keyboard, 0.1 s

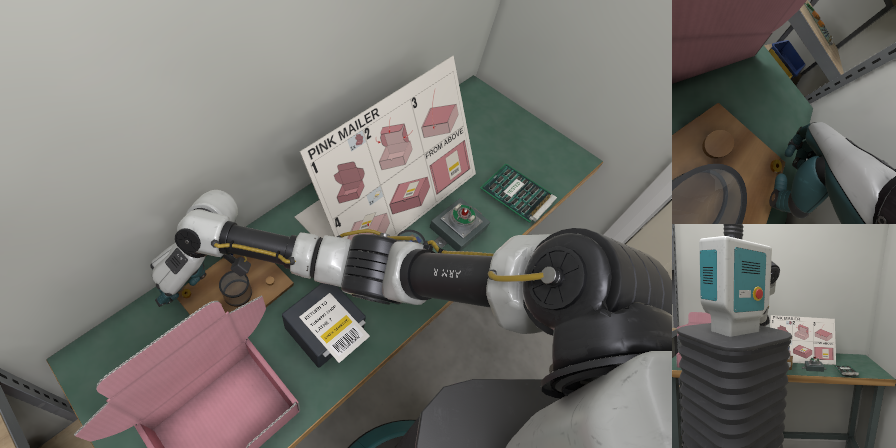R -298 890 409, -13 98 14, -72 0 -69, 15, tips 17 26 106, 17 68 107, 6 43 74, -10 40 66, -22 39 59. Base. Camera 1738, 1 84 54, 100 -1 0

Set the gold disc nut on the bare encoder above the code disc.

> f5
